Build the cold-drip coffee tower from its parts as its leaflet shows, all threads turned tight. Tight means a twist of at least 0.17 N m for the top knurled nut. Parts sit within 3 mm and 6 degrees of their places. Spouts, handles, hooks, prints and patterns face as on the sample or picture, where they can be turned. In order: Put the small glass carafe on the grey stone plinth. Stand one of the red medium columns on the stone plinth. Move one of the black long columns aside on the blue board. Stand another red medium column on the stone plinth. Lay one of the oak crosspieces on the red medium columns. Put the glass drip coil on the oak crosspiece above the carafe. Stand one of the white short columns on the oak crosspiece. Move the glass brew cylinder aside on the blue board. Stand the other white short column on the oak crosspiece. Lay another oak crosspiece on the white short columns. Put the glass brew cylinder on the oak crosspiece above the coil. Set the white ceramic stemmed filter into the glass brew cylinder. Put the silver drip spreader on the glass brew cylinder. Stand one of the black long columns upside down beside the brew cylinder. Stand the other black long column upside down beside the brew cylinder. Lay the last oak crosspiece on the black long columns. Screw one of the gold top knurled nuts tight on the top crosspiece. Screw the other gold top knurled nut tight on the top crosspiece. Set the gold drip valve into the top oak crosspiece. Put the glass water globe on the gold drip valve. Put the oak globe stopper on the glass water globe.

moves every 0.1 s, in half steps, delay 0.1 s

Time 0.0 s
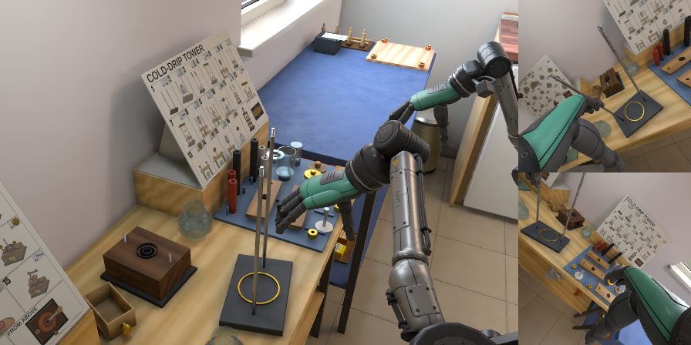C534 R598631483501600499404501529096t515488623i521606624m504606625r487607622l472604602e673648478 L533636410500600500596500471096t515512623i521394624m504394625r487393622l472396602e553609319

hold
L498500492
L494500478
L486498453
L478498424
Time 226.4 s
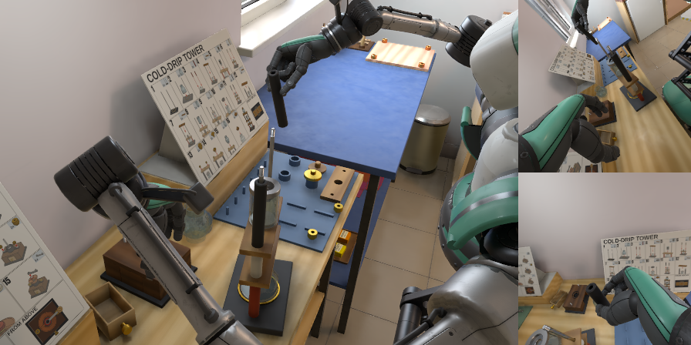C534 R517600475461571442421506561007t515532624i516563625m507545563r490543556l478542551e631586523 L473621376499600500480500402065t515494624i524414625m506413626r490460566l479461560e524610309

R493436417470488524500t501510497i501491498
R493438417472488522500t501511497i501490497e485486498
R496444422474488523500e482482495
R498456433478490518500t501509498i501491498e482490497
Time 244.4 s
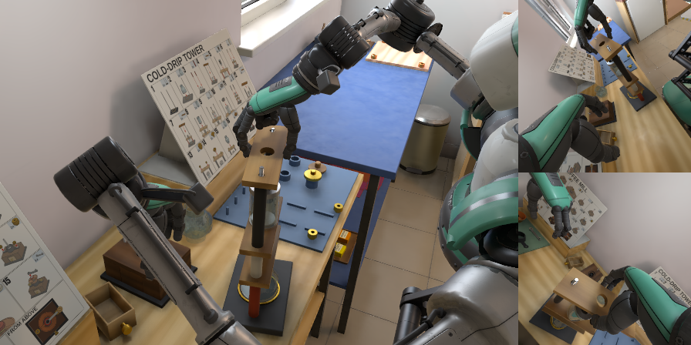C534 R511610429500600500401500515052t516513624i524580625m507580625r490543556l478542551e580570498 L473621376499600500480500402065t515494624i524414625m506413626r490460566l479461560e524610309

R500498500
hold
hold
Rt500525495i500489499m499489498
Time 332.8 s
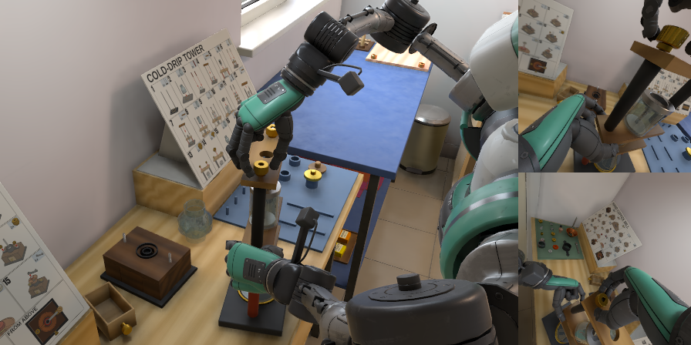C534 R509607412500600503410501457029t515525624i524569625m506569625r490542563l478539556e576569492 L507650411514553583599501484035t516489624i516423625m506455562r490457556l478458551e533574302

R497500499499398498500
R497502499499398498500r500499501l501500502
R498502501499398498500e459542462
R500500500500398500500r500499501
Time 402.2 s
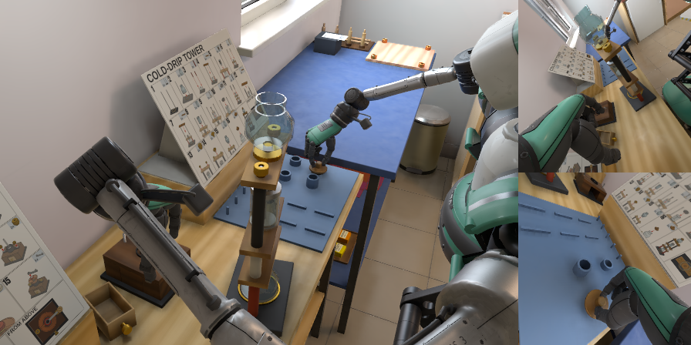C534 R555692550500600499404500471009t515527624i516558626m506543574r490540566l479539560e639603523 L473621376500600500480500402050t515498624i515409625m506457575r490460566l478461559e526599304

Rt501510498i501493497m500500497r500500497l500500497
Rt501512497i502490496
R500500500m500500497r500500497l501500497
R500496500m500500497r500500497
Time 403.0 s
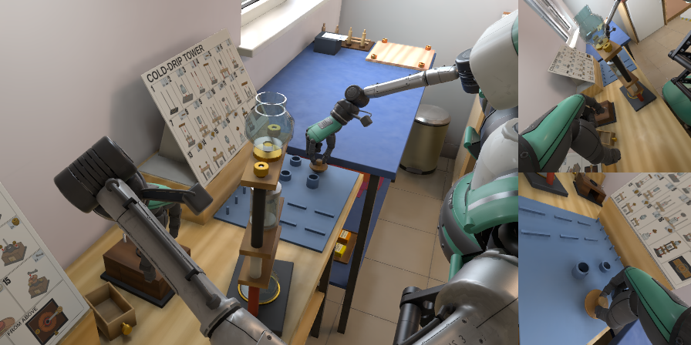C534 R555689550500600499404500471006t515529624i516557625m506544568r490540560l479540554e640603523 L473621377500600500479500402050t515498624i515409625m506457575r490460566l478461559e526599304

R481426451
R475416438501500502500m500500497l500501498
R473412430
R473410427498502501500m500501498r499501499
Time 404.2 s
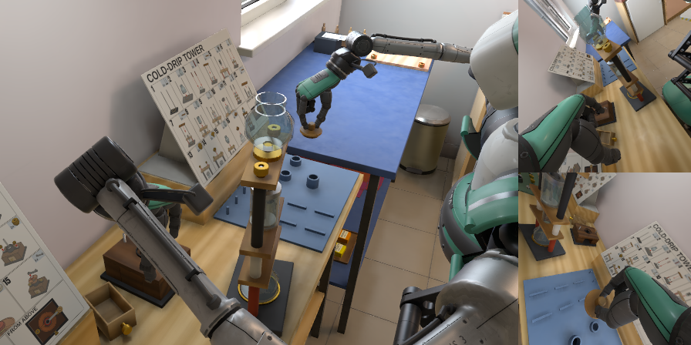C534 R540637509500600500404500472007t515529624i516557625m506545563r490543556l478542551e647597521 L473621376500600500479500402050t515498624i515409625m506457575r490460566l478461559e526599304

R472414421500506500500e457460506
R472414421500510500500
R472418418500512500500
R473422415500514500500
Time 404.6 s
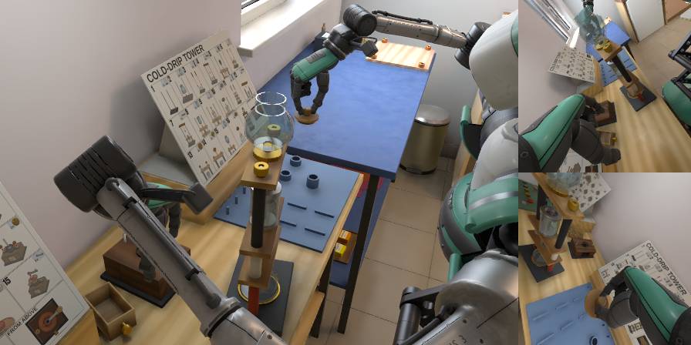C534 R534619493501600501403501477007t515529624i516557625m506545563r489543556l478542551e638590523 L473621376499600500480500402050t515498624i515409625m506457575r490460566l478461559e526598304

R472422414498514501500
R470420415498516501500e437436483
R471420416500516500500e435430475
R473422415500518500500e434428466
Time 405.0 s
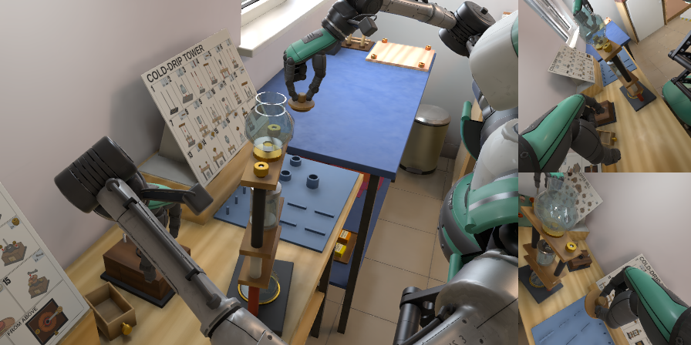C534 R528603476500600501401500488007t515529624i516557625m506545563r489543556l478542551e625579521 L473621377500600500480500402050t515498624i515409625m506457575r490460566l478461559e526598304

R472420414498516501500e434430459
R472422414498516501500e436430450
R473422415500516500500e438432442
R472426414500516500500e441434433
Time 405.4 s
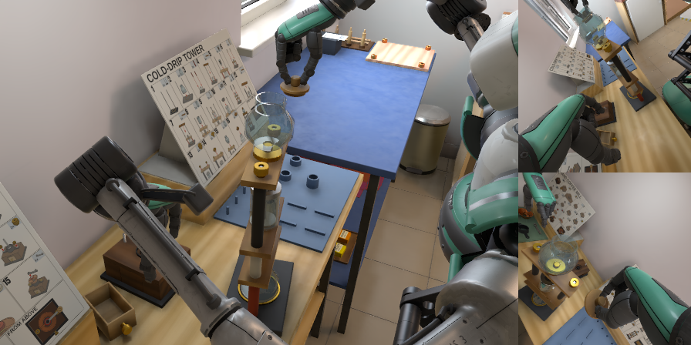C534 R522587458501600501400501501007t515529624i516557625m506545563r489543556l478542551e611564512 L473621376499600500479500402050t515498624i515409625m506457575r490460566l478461559e526598304

R471432412500516500500e444438426
R470446410500516500500
R469462413501516502500
R473484423501512502500
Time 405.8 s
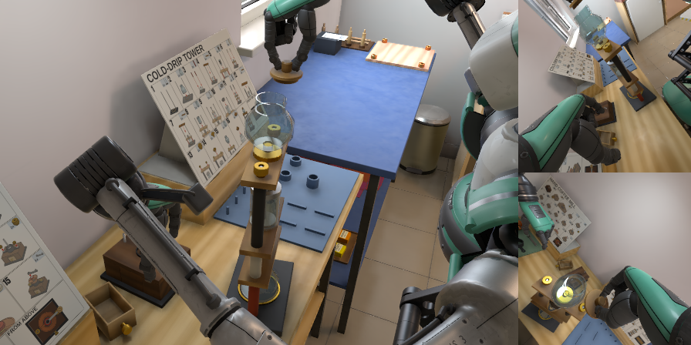C534 R516574440501600502401501512007t515529624i516557625m506545563r489543556l478542551e599551497 L473621376499600500479500402050t515498624i515409625m506457575r490460566l478461559e526598304

R478500438500508500500
R486512462498506501500
R494516483
Re502496496
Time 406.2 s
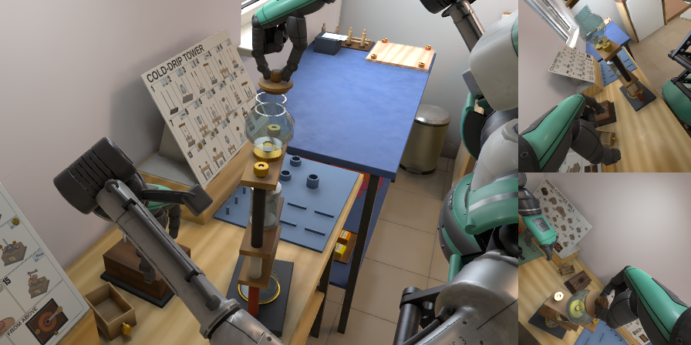C534 R512575429501600502402500519007t515529624i516557625m506545563r489543556l478542551e591547486 L473621376500600500479500402050t515498624i515409625m506457575r490460566l478461559e526598304

R500504500
hold
R500502500
hold
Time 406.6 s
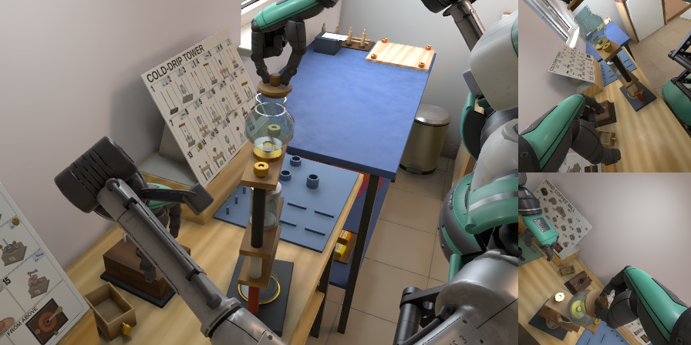C534 R512576428500600502402500518007t515529624i516557625m506545563r489543556l478542551e591546486 L473621376499600500479500402050t515498624i515409625m506457575r490460566l478461559e526598304

hold
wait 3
R500500500
R498502501
R497506502
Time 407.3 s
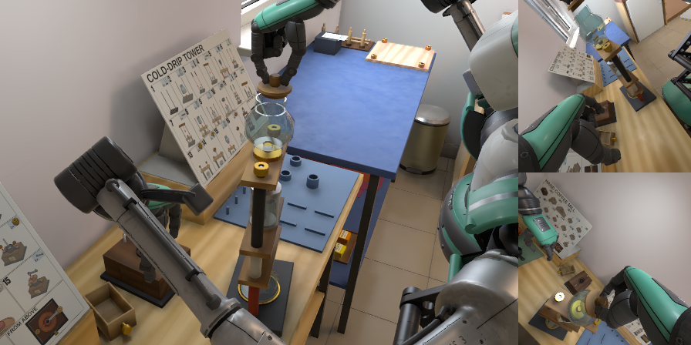C534 R512576428500600502402500518007t515529624i516557625m506545563r489543556l478542551e591547486 L473621376500600500480500402050t515498624i515409625m506457575r490460566l478461559e526598304

R495508503
R498510504
R499512503
R500510500
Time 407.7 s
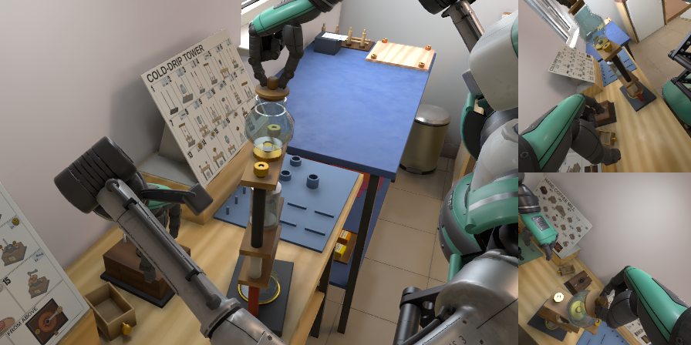C534 R511578429500600502402500518007t515529624i516557625m506545563r489543556l478542551e591547487 L473621376500600500480500402050t515498624i515409625m506457575r490460566l478461559e526598304

R500506500
hold
Rt502511497i501491497
hold
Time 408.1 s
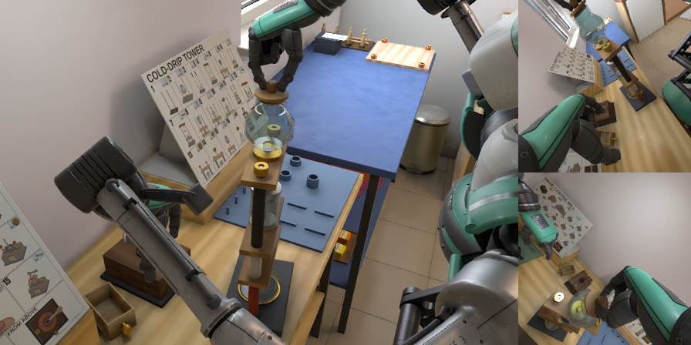C534 R511579429500600501402500519007t515529624i516557625m506545563r489543556l478542551e591548487 L473621376500600500480500402050t515498624i515409625m506457575r490460566l478461559e526598304

hold
R500504500t502515496i502486495
R500506500t502516496
R501510502t502516495i503485494
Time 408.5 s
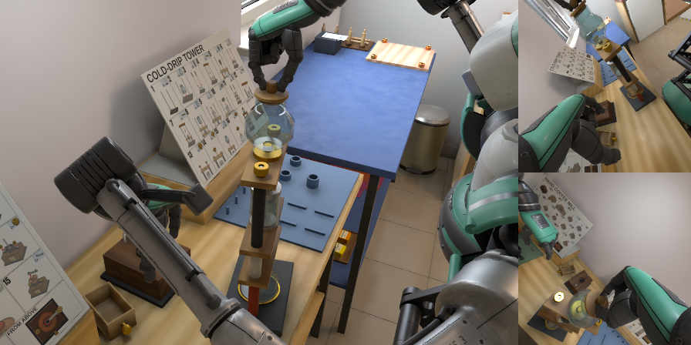C534 R511579429500600501402500518007t516530624i516557625m506545563r489543556l478542551e591548487 L473621376500600500480500402050t515498624i515409625m506457575r490460566l478461559e526598304

R501512502
R500514500
R500512500
R500514500
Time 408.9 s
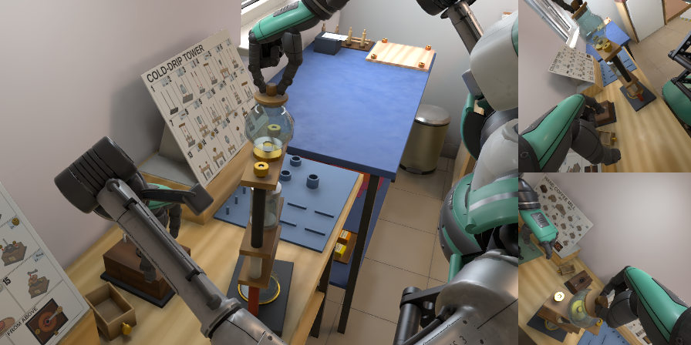C534 R511580429500600501402499518006t516530624i517557625m506545563r489543556l478542551e591548488 L473621376499600500479500402050t515498624i515409625m506457575r490460566l478461559e526598304

R500516500
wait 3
Rt501508498i501492498
R499514498t500501500i500500501
R499512498t500499500i500501500
Rt500498500i500502500
R500508500t500498500i500503500
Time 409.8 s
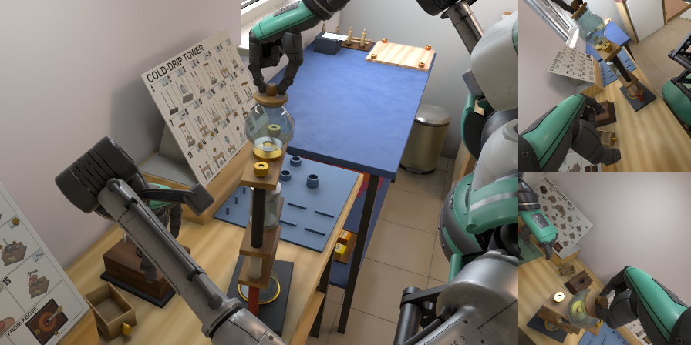C534 R511580429499600501402499519008t516529624i517558625m506545563r489543556l478542551e591548488 L473621376499600500480500402050t515498624i515409625m506457575r490460566l478461559e526598304

R502502499t500497500i500504500
R502488499t500492500i499512500m500498503r500498504l500499503
R504474500500500500500t499491501i498513500m500499504r500499503
R513462499499500503500t499495501i498509500m500498507r500498507l501498506
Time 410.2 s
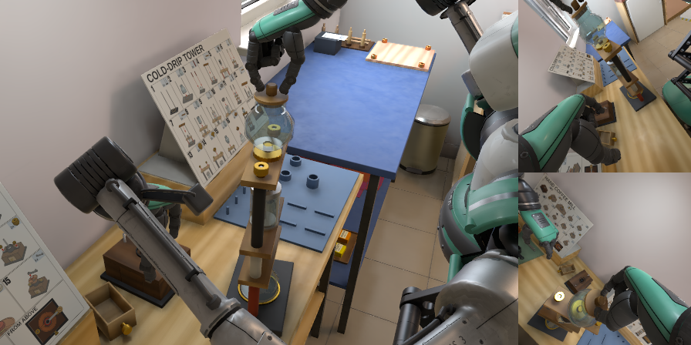C534 R511579429500600501402500519017t516524624i516566625m506544565r490542558l478541552e591548488 L473621376500600500480500402050t515498624i515409625m506457575r490460566l478461559e526598304

R524462497t499501500i499502500m500500506r500500504e518484496
R532468494t500503500i500499500m500500506r500500504l500500503
R533478493m500500502r500500502l500500502
R526488496m500500502r500500502
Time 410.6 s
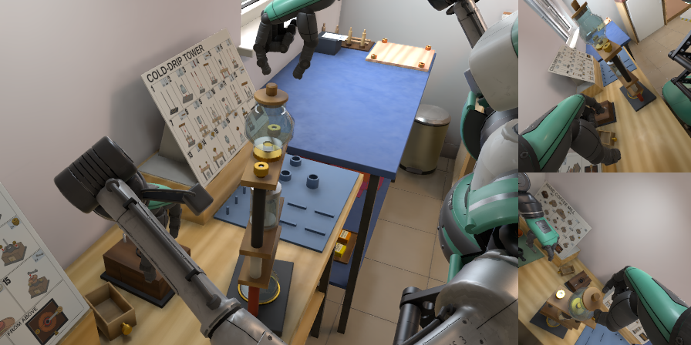C534 R516572428499600501402499519020t515523624i515571625m506543572r490542563l478540557e594546487 L473621376500600500480500402050t515498624i515409625m506457575r490460566l478461559e526598304

R513496499m500501502
R504498500r500499501l501500501
hold
Rr500499501
hold
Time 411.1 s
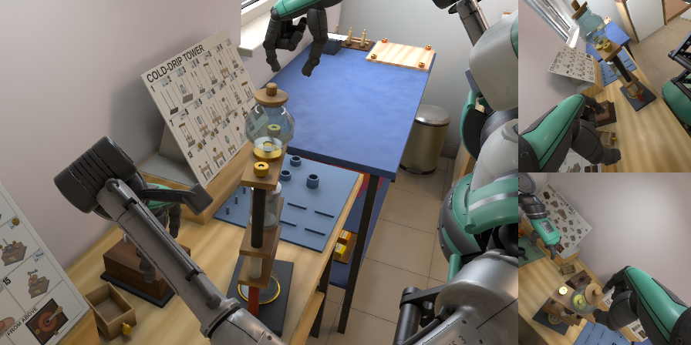C534 R519571428499600501402499519020t515523624i515571625m506544574r490540565l479539559e595545488 L473621376500600500480500402050t515498624i515409625m506457575r490460566l478461559e526598304

R501500502t500496500i500503500
R507500507t500491500i500509500
R516500518t500486500i500514500
R535502537t500483500i500517500
R550502554t500482500i500517500
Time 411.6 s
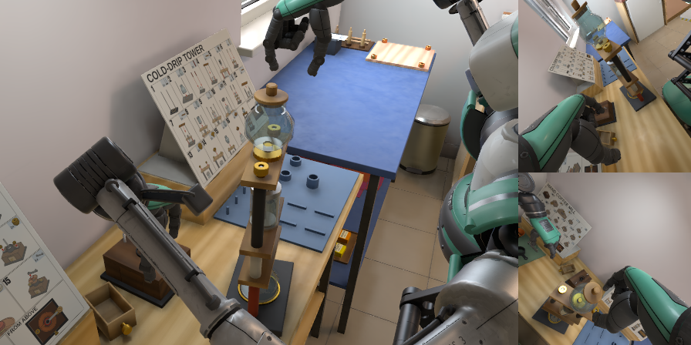C534 R520571429499600501402499519032t515515624i515580625m506544574r490540566l479539559e597545489 L473621376500600500479500402050t515498624i515409625m506457575r490460566l478461559e526598304

R565504570e564520561
R574504581e576528565
R579504585e581538565
R579504585e578548560
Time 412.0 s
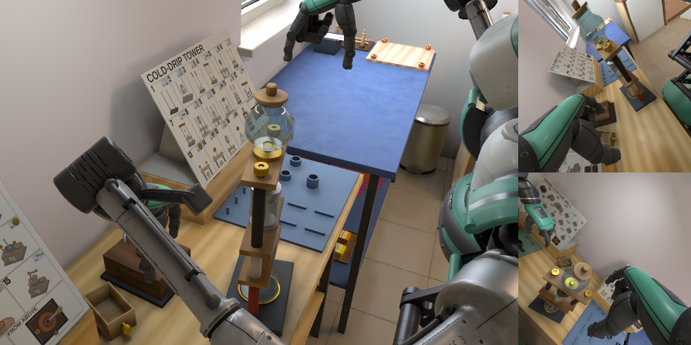C534 R532572443499600501402498518058t515497624i515596625m506544574r490540566l479539559e609550501 L473621376500600500479500402050t515498624i515409625m506457575r490460566l478461559e526598304

R577504582e578552553
R571504576e573552544
R558502563
R544500548
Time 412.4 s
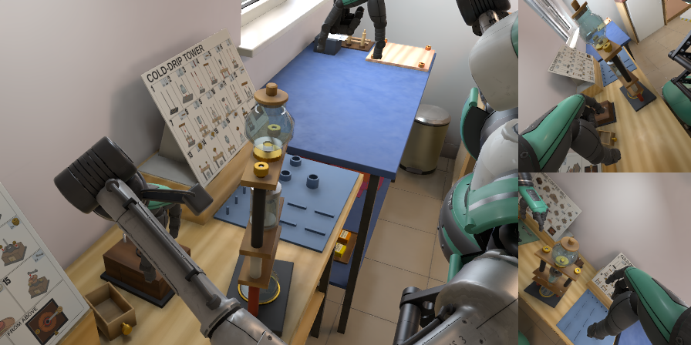C534 R548573460499600501402499518059t515497624i515596625m506544574r490540566l479539559e625560513 L473621376500600500480500402050t515498624i515409625m506457575r490460566l478461559e526598304

R527502528
R510500513
R502500503
hold
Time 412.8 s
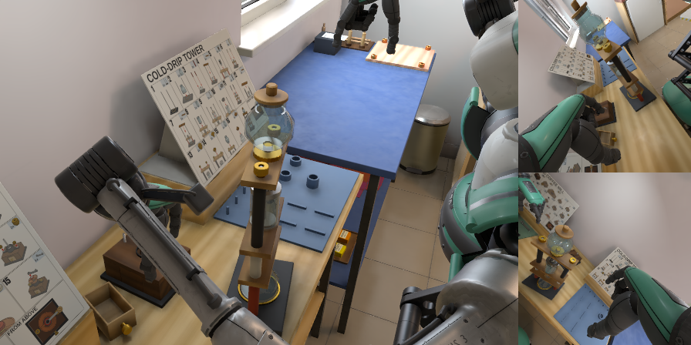C534 R554573466499600501402499518059t515497624i515596625m506544574r490540566l479539559e631566516 L473621377500600500480500402050t515498624i515409625m506457575r490460566l478461559e526598304

hold
hold
hold
hold
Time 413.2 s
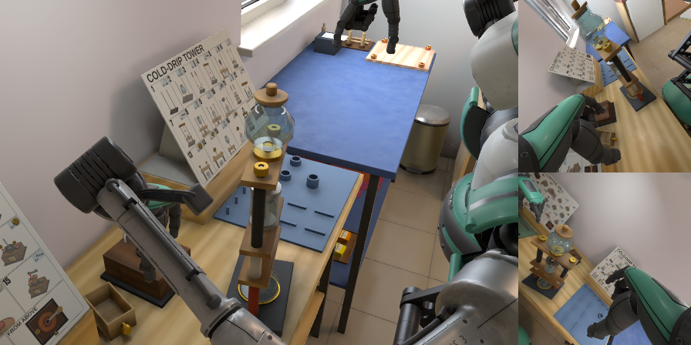C534 R554573467499600501402499518059t515497624i515596625m506544574r490540566l479539559e631566516 L473621376500600500480500402050t515498624i515409625m506457575r490460566l478461559e526598304

hold
hold
hold
hold
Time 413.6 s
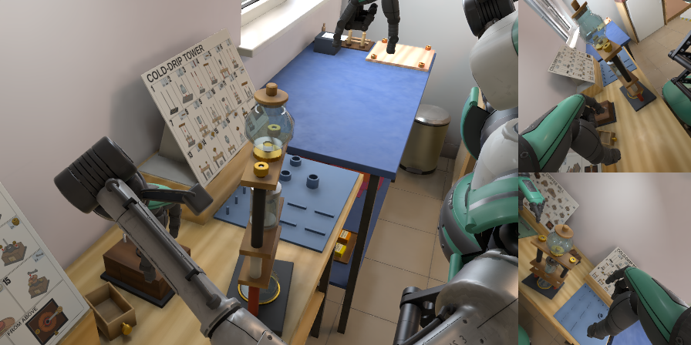C534 R554573467499600501402499518059t515497624i515596625m506544574r490540566l479539559e631566516 L473621376500600500479500402050t515498624i515409625m506457575r490460566l478461559e526598304

done
